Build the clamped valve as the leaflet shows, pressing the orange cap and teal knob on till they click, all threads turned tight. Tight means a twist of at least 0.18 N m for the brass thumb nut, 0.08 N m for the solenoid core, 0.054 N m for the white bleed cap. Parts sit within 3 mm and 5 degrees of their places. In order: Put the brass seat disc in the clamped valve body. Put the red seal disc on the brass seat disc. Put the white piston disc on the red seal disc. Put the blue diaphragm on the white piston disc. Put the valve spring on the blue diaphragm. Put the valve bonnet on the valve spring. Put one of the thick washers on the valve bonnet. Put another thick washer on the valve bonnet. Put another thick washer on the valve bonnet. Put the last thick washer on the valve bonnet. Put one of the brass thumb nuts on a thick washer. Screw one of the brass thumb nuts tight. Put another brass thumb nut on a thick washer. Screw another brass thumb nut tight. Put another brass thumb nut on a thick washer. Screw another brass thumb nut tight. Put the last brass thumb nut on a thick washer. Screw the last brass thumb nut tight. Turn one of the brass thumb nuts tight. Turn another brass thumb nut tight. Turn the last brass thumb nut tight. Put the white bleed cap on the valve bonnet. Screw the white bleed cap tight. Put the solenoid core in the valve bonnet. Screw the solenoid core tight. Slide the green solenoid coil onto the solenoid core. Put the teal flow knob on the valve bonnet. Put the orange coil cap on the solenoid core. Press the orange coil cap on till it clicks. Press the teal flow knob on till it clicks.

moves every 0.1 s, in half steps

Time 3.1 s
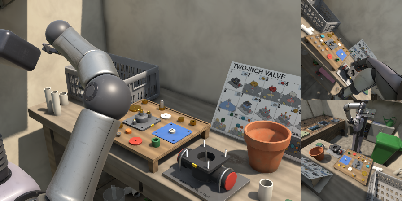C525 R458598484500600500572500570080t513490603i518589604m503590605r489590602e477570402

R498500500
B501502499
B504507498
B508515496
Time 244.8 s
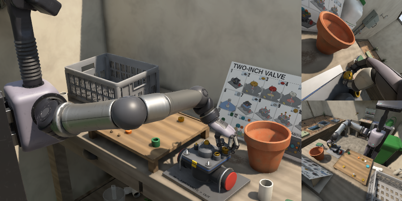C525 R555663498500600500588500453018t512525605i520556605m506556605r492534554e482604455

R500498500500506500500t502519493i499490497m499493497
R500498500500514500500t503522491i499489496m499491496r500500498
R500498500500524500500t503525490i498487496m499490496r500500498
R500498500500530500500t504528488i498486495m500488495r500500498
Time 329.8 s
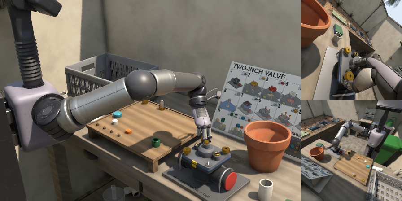C525 R541663514500600500502500400019t511523604i520554605m505555605r492534551e489599486

R498498502500484500500t501497500i500503500m500502500
R498498502500424500500t501497500i500503500m500503500
R496496502500382500500
R496496500500364500500e472480396
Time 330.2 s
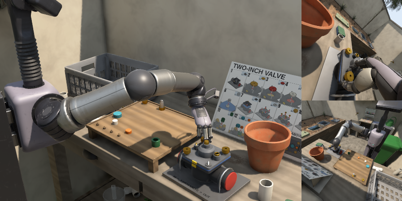C525 R541663514500600500524500403024t512520604i520557605m505557605r492534552e488597482

R496498500500358500500m500502500
R496498502500358498500i500501500
R496498504500358498500i500502500
R494498504500358498500
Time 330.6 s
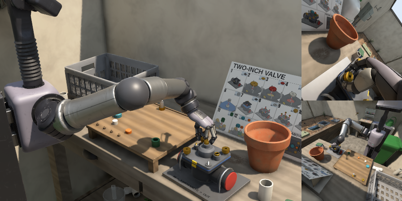C525 R541663514500600500584500446027t512519604i520558605m505558605r492534552e483597464

R494498504500358500500r500500501
R496498502500364498500t501504500i500495500m501497500r500500504
R498498502498402498500t501505500m501496500
R500496502500452496500i500494500
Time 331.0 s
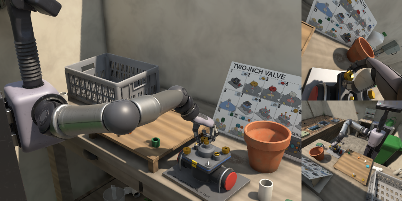C525 R540663514499600500599501513022t512522604i520557606m505557605r492534555e477605448

R498498504498518498500t501500500i499498499m500501500
R498498504500574500500t500507498i499495498m500498499r500500499e523466549
R498498504500612500500t501515496i499492498m499494498r500500497
R498498502500632500500t501516495i499491497m499492497
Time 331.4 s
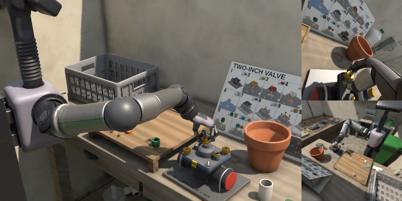C525 R540663514499600500600501492019t512523604i520555605m505556605r492534554e479602452

R500498502500638498500
R500498500498642498500t503516495i498491497m500492497r500500498
R498498502498642498500t503517495i498491498r500500498
R498498502498642498500t503519494i498491498r500500498
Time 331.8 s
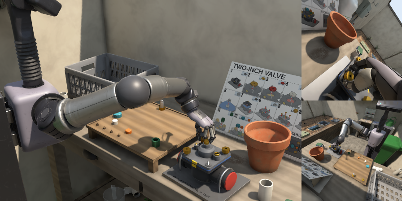C525 R541663514500600500567500426018t512523604i520554605m505554604r492534552e485596471

R498498502500642498500r500500498
R498498502500636498500t502515496i499493498m500494498
R496498502500602500500t501505499i500498499m500498499r500500501
R496498502500554500500t501499500i500501500m500501500
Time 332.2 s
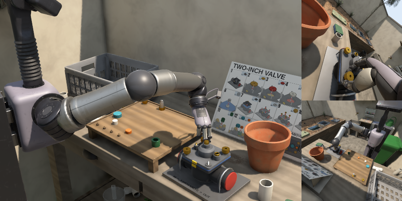C525 R541663514500600500502500400019t510523604i520554605m505555605r492534550e489599486

R496498502500484500500t501498500i500503500m500502500
R496498500500424500500t501497500i500503500m500503500
R496496500500382500500
R498498500500364500500t500498500
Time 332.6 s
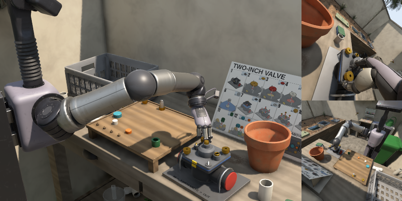C525 R541663514500600500523500403024t511520604i521557605m505556604r492534551e488597482

R498498500500358500500
R496500502500356498500
R494498504500356498500i500501500m500499500e462528373
R494498504500358498500m500499500
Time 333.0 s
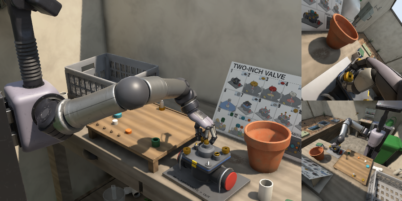C525 R541663514500600500584500446027t511519604i521558605m505558605r492534551e483596464

R496496504500358498500r500500501
R496496502500366498500t501504500i499496500m500497501r500500504
R498496502498402498500t501505500i499495500m500496501
R498498502498452498500
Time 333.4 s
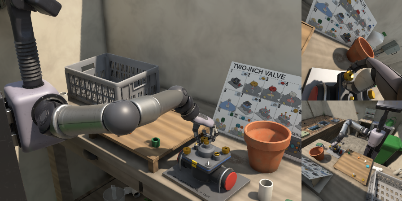C525 R540663514499600500599501513022t512522604i520557606m505556605r492534554e477605447

R498498504498518498500t501504501i500500499m500501500
R498500504500572500500t501506499i500496499m500497499
R498500504500612500500t501513496i499492498m500493497r500500498e535450582
R500498504500632498500t502518493i498488497m500489495
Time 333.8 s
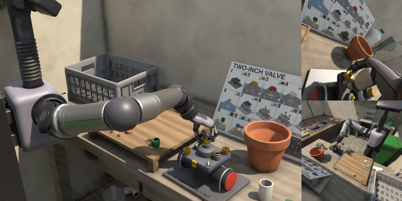C525 R540663514499600500600501492019t512524604i520556605m505556606r492534555e479602452

R500498502500640498500r500500497
R498498502498642498500t503519494m499489496
R498498502500642498500t503518495i499491498m499491497r500500498
R498498502498642498500t503516495i499493498m499493498r500500498
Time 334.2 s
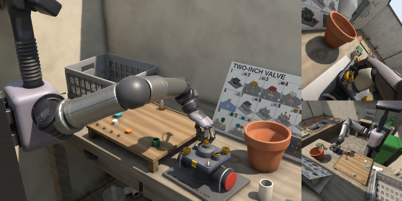C525 R541663514500600500567500426018t511523604i520554605m505554605r492534552e485596470

R498498502500642498500t504518494i499492498m500492497r500500498
R498498504500634500500t503515496i499494498m500494498
R498498504500600500500t501505499i500498499m500498499r500500501
R498498504500554500500t500499500i500501500m500501500
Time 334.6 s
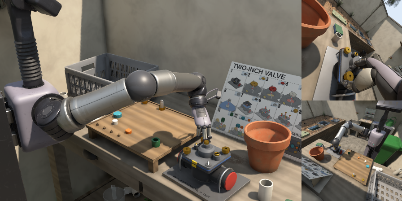C525 R541663514500600500502500400019t511523604i520554605m505554605r492534550e489599486

R498498502500484500500t500497500i500502500m500502500
R498498502500424498500t501496500i500503500m500502500
R496498500500382498500t501496500i500503500m500502500
R496498500500364500500t500498500
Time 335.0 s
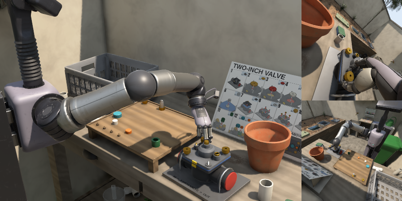C525 R541663514500600500524500403025t511519604i520557605m505556605r492534552e488597482

R496498500500358500500m500503500
R496498502498358500500i500501500r500500501
R496496504500358498500t501500500r500500502
R494498504500358498500t501501500r500500503
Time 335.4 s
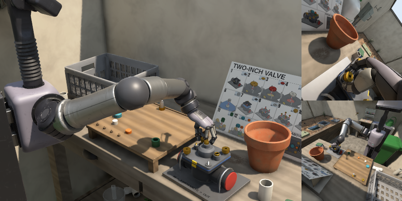C525 R541663514500600500584500446028t511518604i520559605m505559605r492534552e483596464

R496498504500358500500e457564377
R496498502498364498500t501501500
R498498502498400498500r500500501
R498496502500442496500
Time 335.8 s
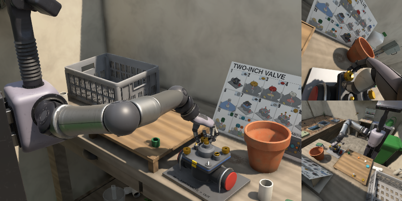C525 R540663514499600500599501514027t512519604i520559605m505559605r492534555e477606447

hold
hold
R500500502500498500500
R500500500
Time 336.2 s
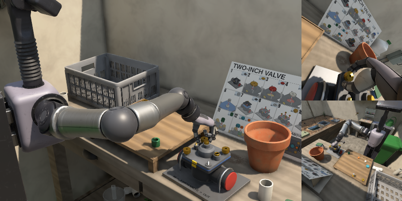C525 R540663514501600500597499524027t512519604i520559605m505559605r492534555e476608445

hold
hold
R498498502500502500500t500504500i500496500m500496500
R498498502500510500500i500495500m500495500
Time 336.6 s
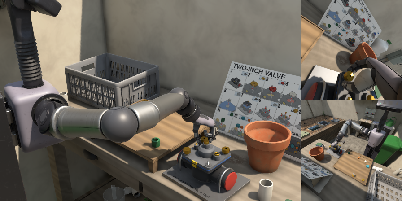C525 R540663514500600500597500524024t512521604i520557605m505558605r492534555e476608445

R498498502500544500500t500504500i500495500m500495500
R498498502500582500500t500499500i500499500m500499500
R498500502500614500500t501507499i499497499m500497499
R498500502498632500500t502514496i498493498m500493497r500500497
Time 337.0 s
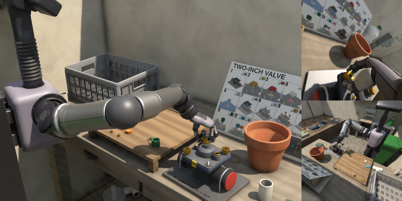C525 R540663514499600500599501483020t512523604i520555605m505556606r492534555e479602452

R498498502498640500500t502519494i498490497m500490496
R498498502498642498500
R500498502500642498500t502518494i499489497m499490496r500500498
R498498502500642498500i499490497r500500498
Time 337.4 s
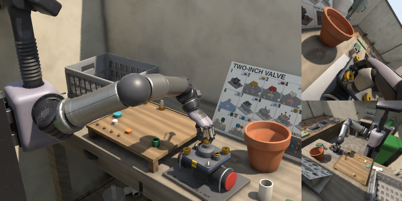C525 R541663514500600500560500420018t512523604i520554605m505554605r492534552e485596471

R498498502500642498500t502519494r500500498
R498498502498634498500t502515496i499494498m500494498
R498498502498602500500t501505499i499498499m500498499r500500501
R498498502500554500500t501499500i500501500m500501500
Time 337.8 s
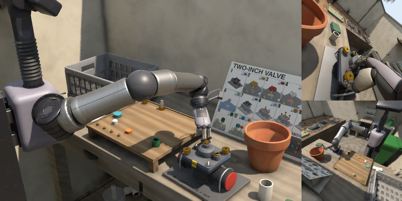C525 R541663514500600500498500400019t510523604i521554605m505555605r492534551e489599486

R498498502500484500500t501498500i500502500m500502500
R496498502500424498500t501497500i500503500m500503500
R496496502500382498500t501497500i500503500
R496498500500364500500
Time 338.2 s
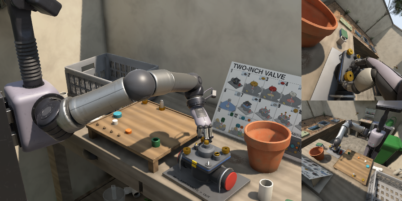C525 R541663514500600500532500405025t511519604i521557605m505557605r492534552e488597482

R498498500500358500500t500499500m501503500e469494384
R496498502500358500500m501503500
R496498504500358500500t501500500i500501500m500501500r500500501
R494496504500358498500
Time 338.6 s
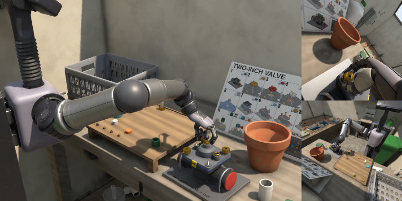C525 R541663514499600500589501454027t512519604i521558605m505560605r492534552e483597464

R494498504500358498500r500500502
R496498502500364498500t501504500i499496500m500496500r500500503
R498498502498402498500t500505500m500495500
R498498502498452498500i499495500
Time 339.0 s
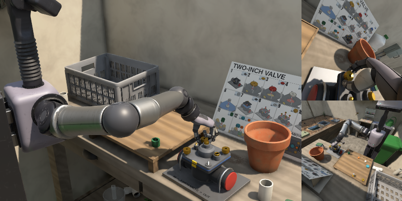C525 R540663514500600500598500517021t513522604i520557605m505556605r492534555e477605448

R498498502498518498500t500504500i500501500m500496500
R498498504500572500500i500498499m500498499
R498498502500612500500t501511497i499494498m500495498r500500498e535450582
R500498502500632500500t502517494i499489497m500491496
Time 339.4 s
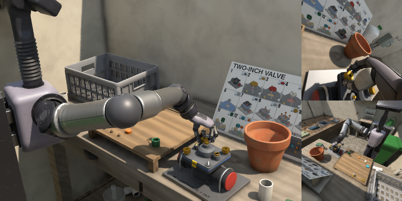C525 R540663514499600500599501483019t512524604i520556605m505556605r492534554e479602452

R500498502500640498500t503518494r500500498
R500498502498642498500t503519494i498490497m500490496r500500498
R498498502498642498500r500500498
R498498502498642498500i498491498r500500498
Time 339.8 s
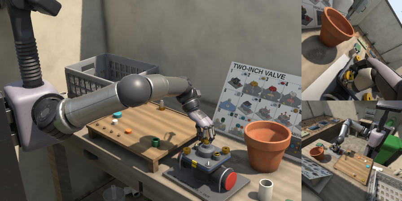C525 R541663514499600500560500420018t512523604i520554605m505554605r492534552e485596470

R498498502498642498500r500500498
R498498502500636498500t503515496i499493499m500494498
R498498502500602500500t501505499i500498499m500498499r500500501
R498498502500556500500t500499500i500501499m500501500
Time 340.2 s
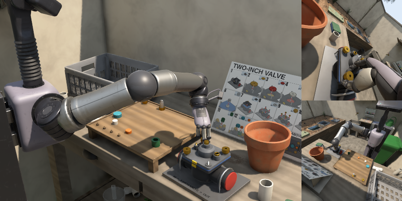C525 R541663514500600500498500400019t511523604i520555605m506555605r492534551e489599485

R498498502500484500500t500498500i500502500m500502500
R498498502500424500500t501497500i500503500m500503500
R498498502500382500500
R496498500500364500500
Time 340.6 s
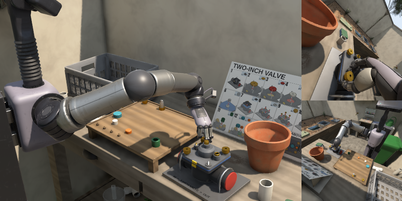C525 R541663514500600500532500405025t512520604i520558605m505557605r492534552e488597482

R498498500500358500500t500499500
R496498502500358500500m500502500
R496498504500358498500m500501500r500500501
R494498504500358498500e458546371
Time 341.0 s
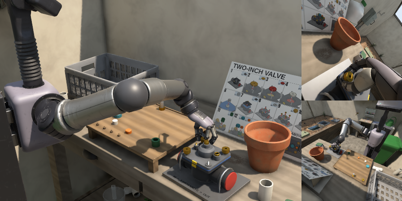C525 R541663514500600500589500454027t512519604i520558605m505559605r492534552e483596464

R494498502500358498500
R496496502500364498500t501505500i500497500m500496500r500500503
R498496502500402498500i500496500m500495500
R498498502500452498500t501505500i500496500m500495500
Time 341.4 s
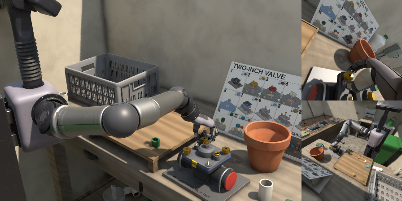C525 R540663514500600500598500518021t513522605i520556605m505556605r492534555e477605447

R498498504498518498500t500503499i499499499m500499499
R498498504498574500500t500510497i499495498m500497498r500500498
R498498504500612500500t501517495i499492498m499493497
R500498502500632500500t502518494i499491498m499491497r500500497
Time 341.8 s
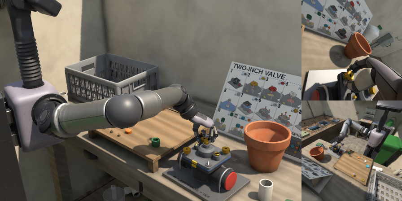C525 R540663514499600500600501492019t511524604i520556605m505556605r492534554e479602452

R500498502500638498500i498491498e543460617
R500498502498642498500t503518494i498490497m500491497r500500498
R500498502498642498500r500500498
R498498502498642498500t504519494i499491498r500500498
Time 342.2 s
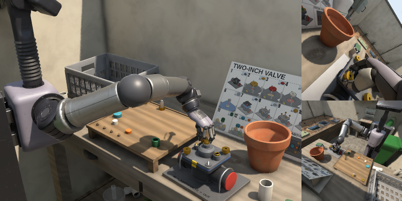C525 R541663514500600500560500420018t511523604i520554605m505554605r492534551e485596470

R498498502500642498500
R498498502500636498500t503515496i499494499m500494498r500500499
R498498502500602500500t501505499i499498499m500498499
R498498502500556500500t500499500i500501500m500501500r500500501
